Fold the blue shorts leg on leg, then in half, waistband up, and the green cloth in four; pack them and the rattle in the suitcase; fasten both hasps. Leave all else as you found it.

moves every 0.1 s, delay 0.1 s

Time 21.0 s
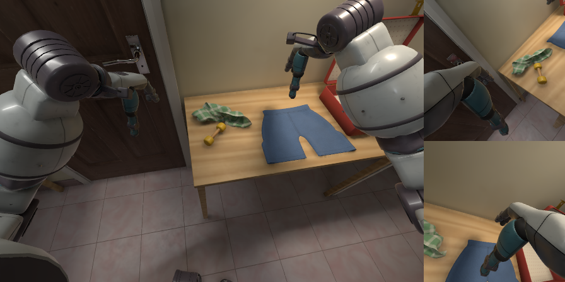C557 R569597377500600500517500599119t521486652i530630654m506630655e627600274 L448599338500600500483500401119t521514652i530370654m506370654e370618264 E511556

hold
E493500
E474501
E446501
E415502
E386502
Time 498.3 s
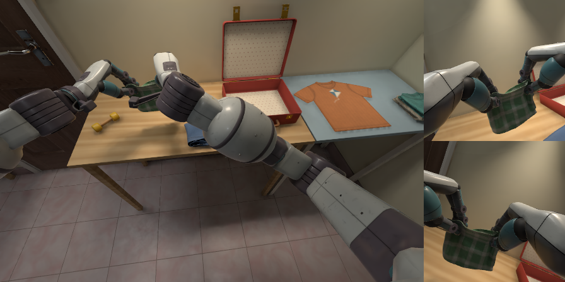C555 R460591373472580553489443581000t520547654i531565656m505564654e577621303 L433591369543571556511557419000t523456653i530436655m504441654e340572228 E494554

B501494500
B501494500
B501495500
B501496500
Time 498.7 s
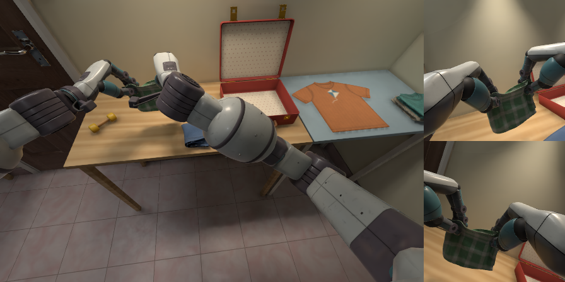C555 R460591373472580553489443581000t520547654i531565656m505564654e577621303 L433591369543571556511557419000t523456653i530436655m504441654e340572228 E494554

B501497500
B501498500
B500498500
hold
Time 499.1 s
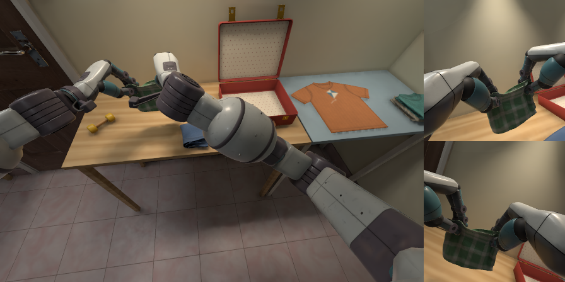C555 R460591373472580553489443581000t520547654i531565656m505564654e577621303 L433591369543571556511557419000t523456653i530436655m504441654e339572228 E494554

hold
hold
hold
R500500500500500500500
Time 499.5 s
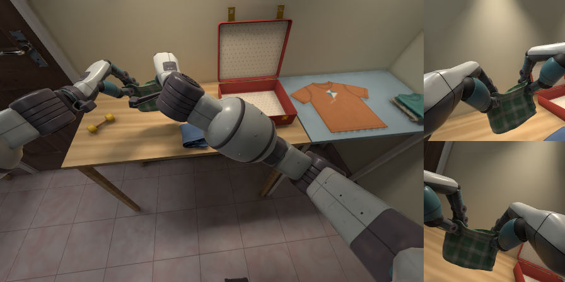C555 R460591373472580553489443581000t520547654i531565656m505564654e577621303 L433590369543571556511557419000t523456653i530436655m504441654e339572228 E494554

R500500500 L500500500
hold
hold
hold
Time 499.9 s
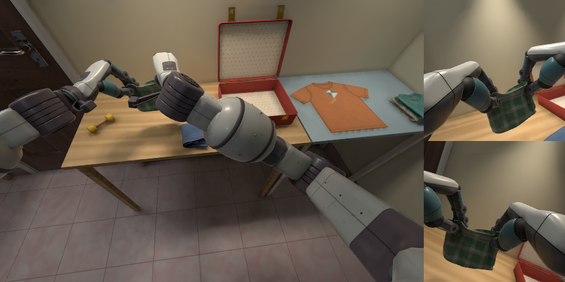C555 R460590373472580553489443581000t520547654i531565656m505564654e577621303 L433591369543571556511557419000t523456653i530436655m504441654e339572228 E494554

hold
hold
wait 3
R500500500 L500500500500500500500
hold
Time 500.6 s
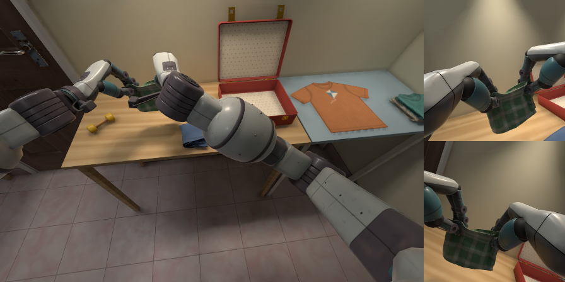C555 R459590373472580553489443581000t520547654i531565656m505564654e576621303 L433591369543571556511557419000t523456653i530436655m504441654e339572228 E494554

hold
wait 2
R507500502 L506499502
R512499504 L512499503
R516499505 L516499505
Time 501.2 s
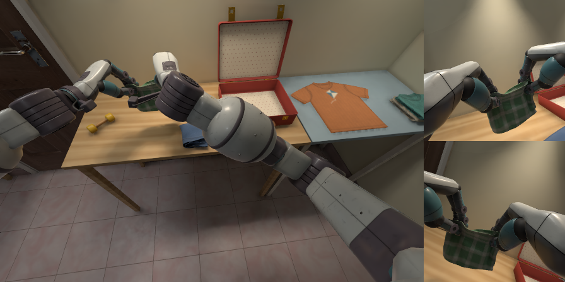C555 R461590373472580553489443581000t520547654i531565656m505564654e578621303 L434590370543571556512557419000t523456653i530436655m504441654e340574230 E494554

R518500506 L517498506
R519500506 L518498506
R519499506e519495498 L518498506
R520498507e521494498 L519498506
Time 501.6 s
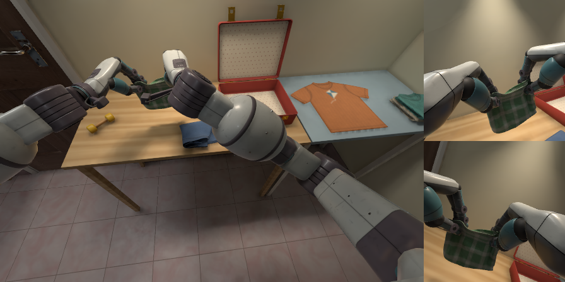C555 R468590376472580553489443581000t520547654i531564656m505565654e585620302 L442590372543571556511557419000t523456653i530436655m504441654e343579236 E494554

R522498508e521495497 L521498507
R524499508e521496496 L523498508501501500500
R525499509e522495495 L523497509
R526498510e523494494 L524497509
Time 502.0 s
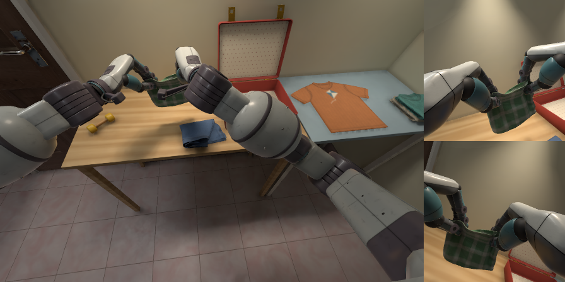C555 R477589379472580553489443581000t520547654i531564656m505564654e594617301 L451589376543571556511558419000t523456653i530436655m504441654e348584244 E494554

R527498510e524493494 L525498509
R528499510e524493493 L526499510e516509524
R528499511e525492493 L527498511
R529499512e526491493 L528498511
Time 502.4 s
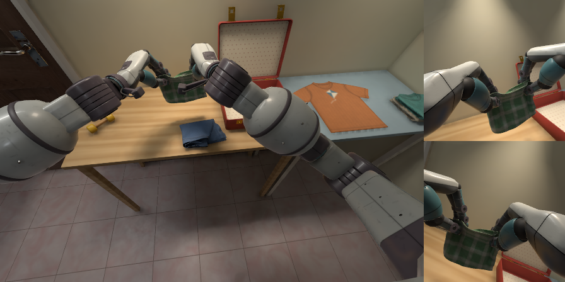C555 R489588384472580553489442581000t520547654i531565656m505564654e605615298 L462588380543571556511558419000t523456653i530436655m504441654e355588255 E494554

R531499512e526490492 L529499511
R531498513499501500500e526489491 L530499512
R532499514e525489491 L530499513
R533500514e526489490 L530499514
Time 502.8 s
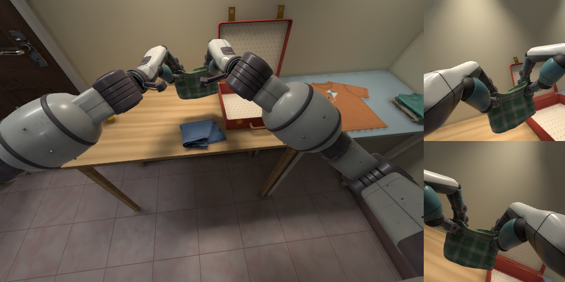C555 R501588389472580553489443581000t520547654i531564656m505564654e615610295 L475587386544571556511557419000t523456653i530436655m504441654e365594266 E494554

R533501514e526489490 L531500514499500500500
R533498515e525487490 L532498515
R533499516 L532498515
R534499516 L532499515
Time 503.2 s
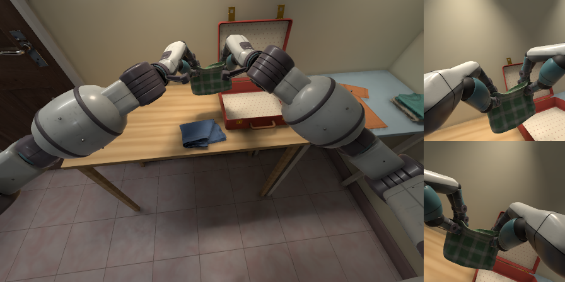C555 R515587395473581553489443582000t520547654i531564656m505565654e625605291 L488587392544571555511557418000t523456653i530436655m504441654e376597278 E494554

R534500516499500500500 L532500516
R534499517 L531499516e528502523
R533500518 L531499516500500500500
R533500517e519484491 L531500516
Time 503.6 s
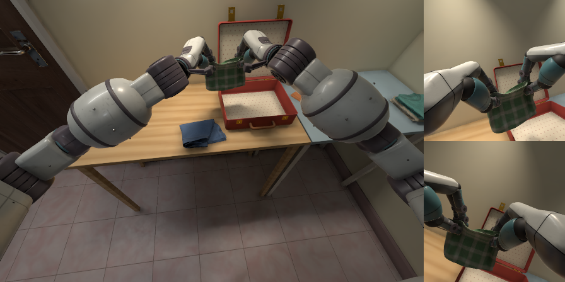C555 R529587403473581552489444582000t520547654i531565656m505564654e634599288 L502586399544571555510556418000t523456653i530436655m504441654e389598288 E494554

R533500517 L531500517
R533500518 L531500518500500500500
R534502519499500500500 L531502518e531500519
R534503520 L532503519e531498518
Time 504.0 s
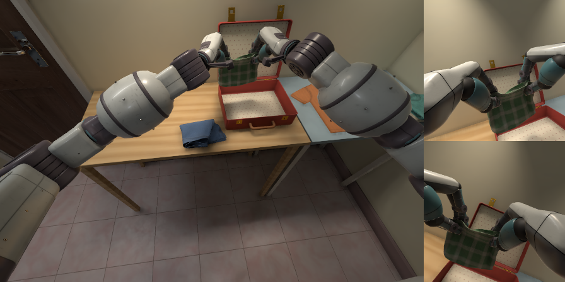C555 R542587411473581552489444582000t520547654i531564656m505564654e640594285 L516587407544572554510556418000t523456653i530436655m504441654e402599296 E494554

R533504519 L531504519e532498516
R532505519 L529504518500500500500
R530506518 L527504517
R527506517499500500500 L525506517499499500500
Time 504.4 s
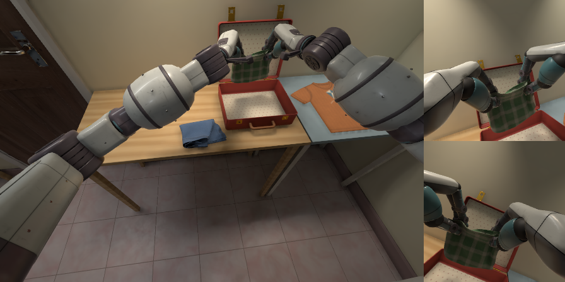C555 R555589419473582551489445583000t520547654i531564656m505564654e644589283 L529588415544572554510555417000t523456653i530436655m504441654e415598303 E494554

R525507516 L522507516e525498509
R521507515 L518507514e520497508
R517509514 L515509513
R514514513499500500500 L511514512500500500500
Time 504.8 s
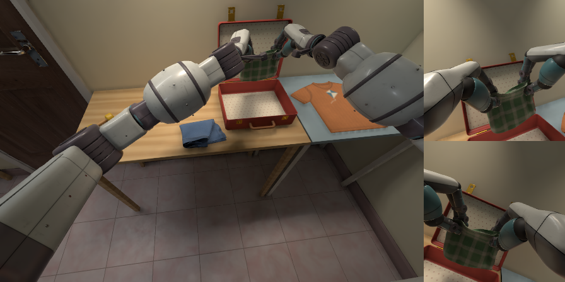C555 R565591425472582550489446583000t520547654i531565656m505564654e646586283 L539591422543573553510554417000t523456653i530436655m504441654e425597306 E494554

R512520512 L509519511499500500500
R509523509499500500500 L507523509
R507524506e498503500 L504524507499500499500e507507497
R504523504 L501523504e503506496
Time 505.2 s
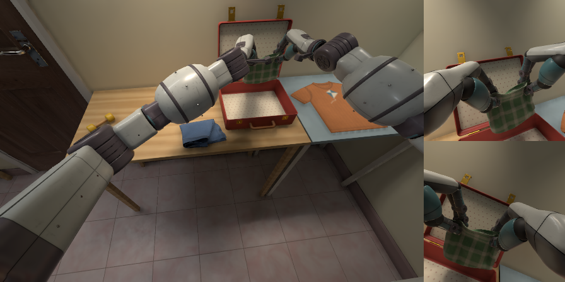C555 R569599430472583549489447584000t520547654i531564656m505564654e645587284 L543599426544573552510553416000t523456653i530436655m504441654e431600306 E494554

R502521502499501499500 L499520502e502507496
R501519501 L498519500499500500500
R501518500499500500500 L498518500
R501516500 L499517500
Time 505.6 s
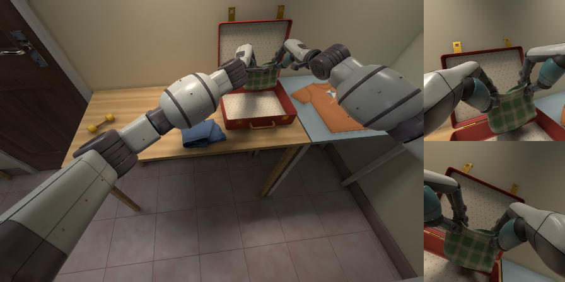C555 R570608431473583548489448585000t520547654i531565656m505564654e644590283 L544607427544574551511552415000t523456653i530436655m504441654e432603305 E494554

R501515500 L499515500499500500500
R501509500 L498509500
hold
R500500500
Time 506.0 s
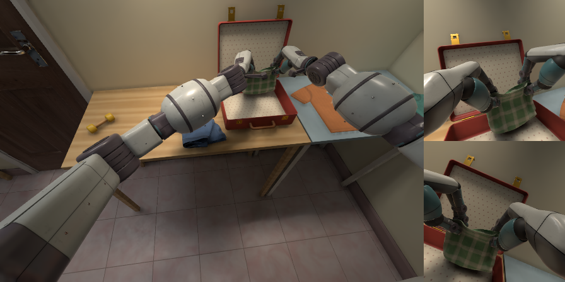C555 R570613431472583548489448585000t520547654i531565656m505564654e643592282 L544612427544574550511552415000t523456653i530436655m504441654e433604304 E494554

hold
hold
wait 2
R500505499499500499500 L497506499
R500511498498500499500 L495511498499500500500
